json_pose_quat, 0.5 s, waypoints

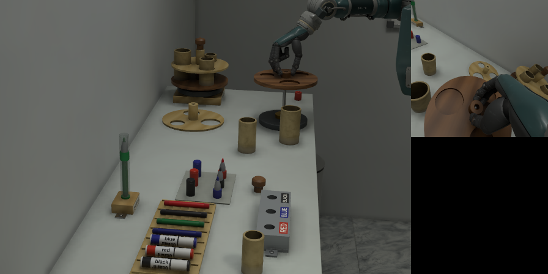R 495 -119 167, -13 23 -96, 86 50 1, 22, tips 15 26 124, 24 62 126, 6 62 125, -10 43 56, -22 42 51. Base. Camera -294 1729 723, 46 -81 -36, -86 -50 2
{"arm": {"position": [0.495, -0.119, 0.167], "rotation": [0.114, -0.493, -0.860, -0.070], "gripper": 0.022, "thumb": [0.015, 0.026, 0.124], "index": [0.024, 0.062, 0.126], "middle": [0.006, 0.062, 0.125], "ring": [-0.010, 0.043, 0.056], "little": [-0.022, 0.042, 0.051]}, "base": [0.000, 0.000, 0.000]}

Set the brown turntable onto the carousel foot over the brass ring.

{"arm": {"position": [0.494, -0.119, 0.145], "rotation": [0.111, -0.493, -0.860, -0.069], "gripper": 0.007, "thumb": [0.017, 0.046, 0.118], "index": [0.022, 0.053, 0.122], "middle": [0.006, 0.053, 0.122], "little": [-0.021, 0.041, 0.051]}}
